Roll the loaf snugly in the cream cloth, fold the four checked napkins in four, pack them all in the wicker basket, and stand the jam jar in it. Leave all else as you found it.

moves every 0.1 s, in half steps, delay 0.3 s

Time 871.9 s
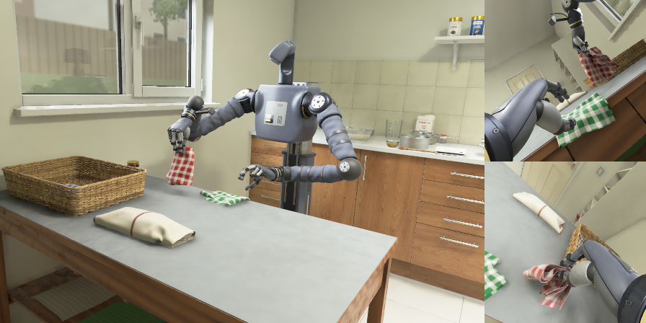C512 R440572619495600492449491414000t514537625i523549625m506552627r490543556l478542551e441566712 L509605625431556454547583532044t515482624i524424625m506424625r490460566l479461559e614582604

L451484441517500476500
L453492445517500476500
L457502449516500478500
L463514453514500480500
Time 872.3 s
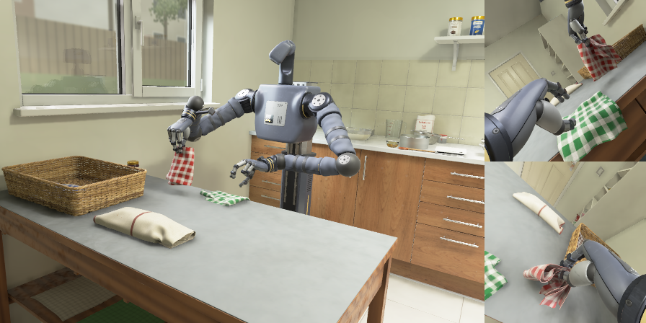C512 R440572619495600492449491414000t514537625i523549625m506552627r490543556l478542551e441567712 L500601615442572462560569540044t515482624i524424625m506423625r490460566l479461559e608575596

L465524457512500482500e470476481
L467528459512500484500e468478483
L467528459512500484500e470482487
L473524467510500488500e476488493
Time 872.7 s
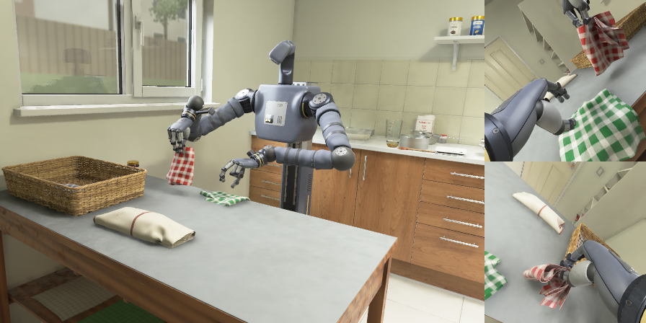C512 R440572619495600492449491414000t514537625i523549625m506552627r490543556l478542551e441566712 L491602604456585470570553547044t515482624i524424625m506423625r490460566l479461559e601569590

L481516476506500492500
L492508488
L498502496500500498500
hold
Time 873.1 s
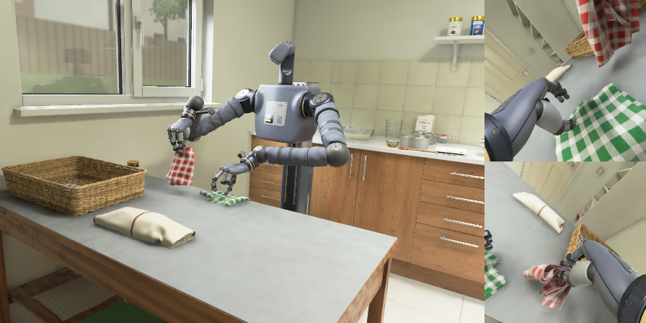C512 R440572619495600492449491414000t514537625i523549625m506552627r490543556l478542551e441566712 L485607596465591477575542550044t515482624i524424625m506423625r490460566l479461559e594565587

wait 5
L500502500
L500504500
L500506502
L502506502
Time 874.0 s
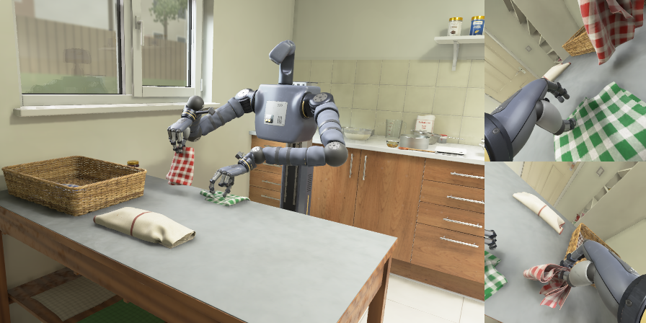C512 R440572619495600492449491414000t514537625i523549625m506552627r490543556l478542551e441566712 L483609594468592479577539551044t515482624i524424625m506423625r490460566l479461559e593565587

L502506500
L500506500
L500506500
L500504502
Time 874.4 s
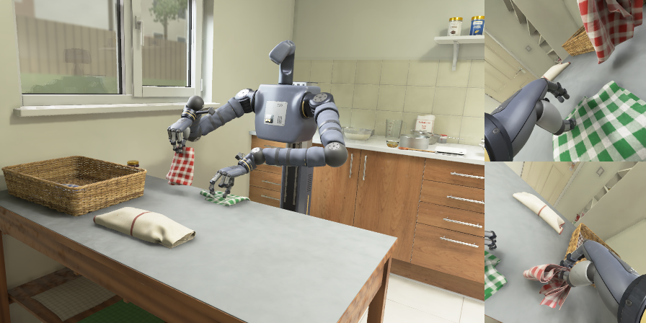C512 R440572619495600492449491414000t514537625i523549625m506552627r490543556l478542551e441566712 L483610594468592479577539551044t515482624i524424625m506423625r490460566l479461559e593565587

L500504500
L500504500
L500506500
L500506502
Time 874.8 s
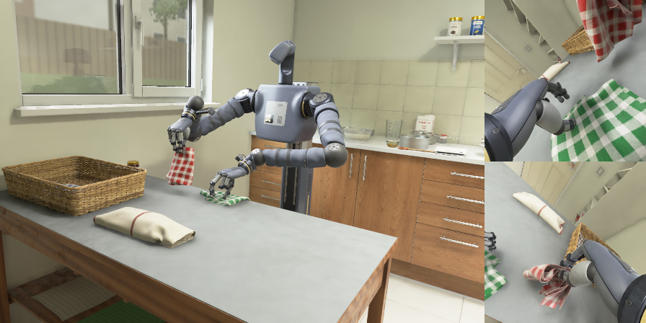C512 R440572619495600492449491414000t514537625i523549625m506552627r490543556l478542551e441566712 L483611594468592479577539551044t515482624i524424625m506423625r490460566l479461559e593566588

L500506502
L500506500
L500508500
L500500500
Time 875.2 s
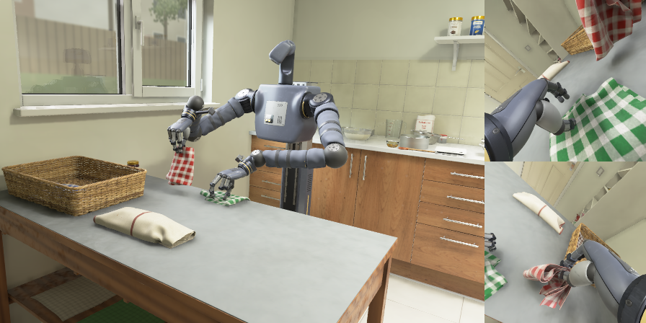C512 R440572619495600492449491414000t514537625i523549625m506552627r490543556l478542551e441566712 L483612594468592479577539551044t515482624i524424625m506423625r490460566l479461559e593567588

Lt501502501
hold
hold
Lt501502500
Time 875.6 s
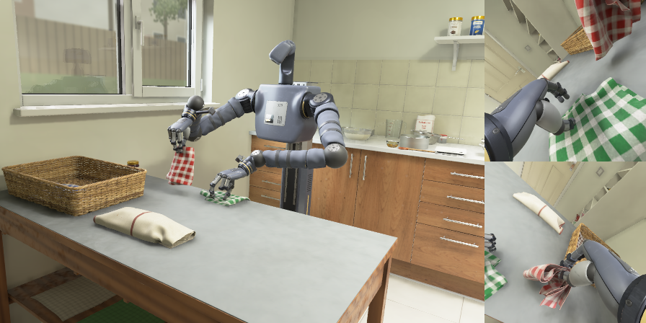C512 R440572619495600492449491414000t514537625i523549625m506552627r490543556l478542551e441566712 L484612595468592479577539551043t514481624i524424625m506423625r490460566l479461559e593567588

hold
hold
hold
hold
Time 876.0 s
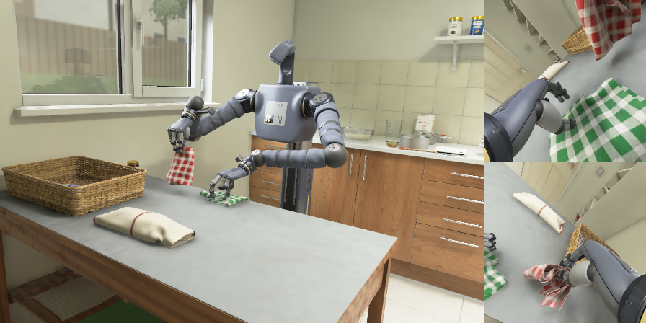C512 R440572619495600492449491414000t514537625i523549625m506552627r490543556l478542551e441566712 L483612594468592479577539551044t515482625i524424625m506423625r490460566l479461559e593567588

hold
hold
Lt502503500
hold
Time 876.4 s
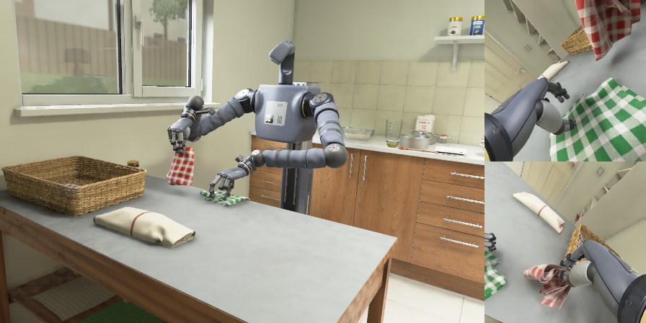C512 R440572619495600492449491414000t514537625i523549625m506552627r490543556l478542551e441566712 L483612594468592479577539551044t515482624i524424625m506423625r490460566l479461559e593567588

hold
hold
hold
hold
L500502498t501503500
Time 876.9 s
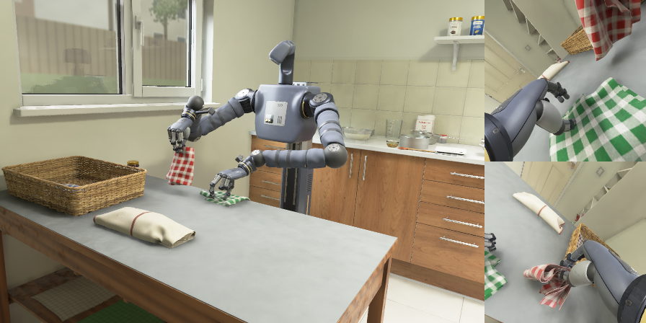C512 R440572619495600492449491414000t514537625i523549625m506552627r490543556l478542551e441566712 L483612594468592479577539551044t515483624i524424625m506423625r490460566l479461559e593567588

L500502496
L502502494
L504502492t500502501
L506502492
L506502492t498502501
L506504490t497502500
L506504488
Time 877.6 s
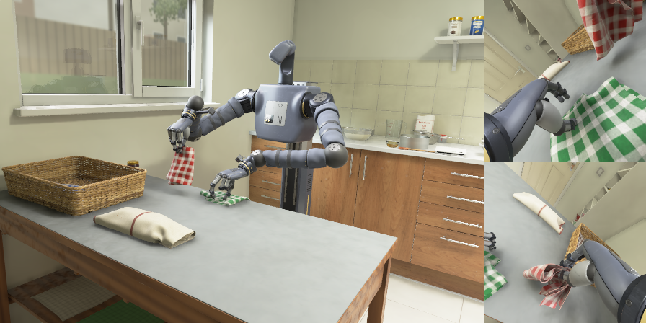C512 R440572619495600492449491414000t514537625i523549625m506552627r490543556l478542551e441566712 L484612594468592479577539551045t517483624i524424625m506423625r490460566l479461559e594566588

L508504488t496502500
L508504490498500500500t496503500
L506504490
L506502490
